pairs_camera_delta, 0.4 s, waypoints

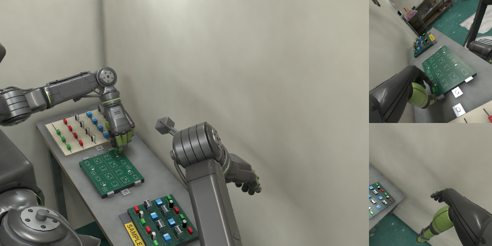R 75 148 873, -6 80 59, 73 -37 57, 96, tips 15 -12 123, 21 106 124, 4 106 125, -13 107 122, -28 104 102. L -218 76 1396, -6 80 59, -55 -53 65, 11, tips 15 -28 124, 15 -65 125, 7 -43 74, -10 -40 66, -22 -39 59. Base. Camera 940, 6 -80 -59

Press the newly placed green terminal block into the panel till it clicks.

R: position x=+0 y=+0 z=+0 | L: position x=+0 y=+6 z=+4 grip=-6 thumb thumb_x=-1 thumb_y=-5 thumb_z=+0 index index_x=+0 index_y=+3 index_z=+0 middle middle_x=+0 middle_y=+0 middle_z=+0 ring ring_x=+0 ring_y=+0 ring_z=+0 little little_x=+0 little_y=+0 little_z=+0 | base forward=+0 left=+0 turn_left=+0.0
